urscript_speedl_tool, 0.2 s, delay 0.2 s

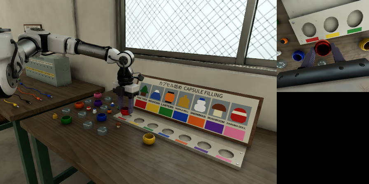R -50 338 735, 0 100 0, 80 0 -60, 45. Base. Camera 416, 1 33 94, 100 -2 0

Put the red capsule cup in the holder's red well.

speedl(in_tool([0.060, -0.045, 0.047, 0.00, 0.00, 0.00]), a=5)
rq_move(160)
set_base([0.000, 0.000, 0.00])
